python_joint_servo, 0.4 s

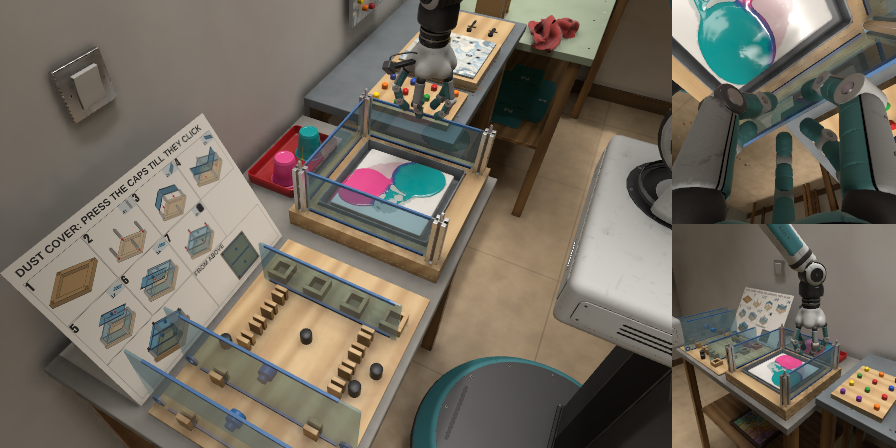R joints 30 35 105 -1 40 60, 514 -265 169, 0 -1 -100, 1 -100 1, 33, tips 0 -24 147, 37 -11 147, 15 20 146, -15 20 146, -35 -11 147. Torso joints 781. Base. Camera 239 626 777, 33 -59 -73, -87 -49 0
arm.servo_j([0.524, 0.603, 1.836, -0.014, 0.699, 1.044])
arm.gripper.move(0.033)
arm.move_thumb(0.000, -0.024, 0.147)
arm.move_index(0.037, -0.011, 0.147)
arm.move_middle(0.015, 0.020, 0.146)
arm.move_ring(-0.015, 0.020, 0.146)
arm.move_little(-0.035, -0.011, 0.147)
torso.move(0.781)
base.move(0.000, 0.000, 0.000)

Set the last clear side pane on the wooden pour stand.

arm.servo_j([0.367, 0.485, 1.977, -0.014, 0.679, 1.201])
arm.gripper.move(0.037)
arm.move_thumb(0.000, -0.026, 0.147)
arm.move_index(0.034, -0.011, 0.147)
arm.move_middle(0.015, 0.021, 0.146)
arm.move_ring(-0.015, 0.021, 0.147)
arm.move_little(-0.032, -0.010, 0.147)
